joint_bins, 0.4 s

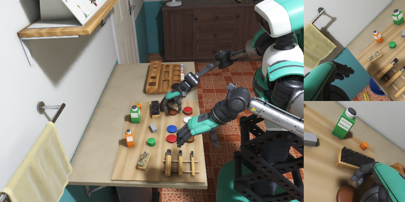R joints 60 28 -71 104 23 -86 73, 518 -33 31, 0 0 -100, 100 -9 0, 63, tips 15 8 124, 24 86 126, 6 86 125, -10 40 66, -21 39 59. L joints 102 122 -72 134 95 -71 14, 332 420 263, 0 0 -100, -100 0 0, 96, tips 15 12 123, 21 -106 124, 4 -106 125, -13 -107 122, -28 -104 102. Torso joints 239. Base. Camera 286 1014 857, 26 -77 -58, -96 -26 -8

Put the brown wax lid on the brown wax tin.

126 128 127 125 126 132 128 160 128 131 128 128 127 127 129 127 128 128 128 128 128 128 128 128 128 128 128 128 128 128 255 128 128 128 128 128 128 128 128 128 128 128 128 128 128 128 128 128 128 128
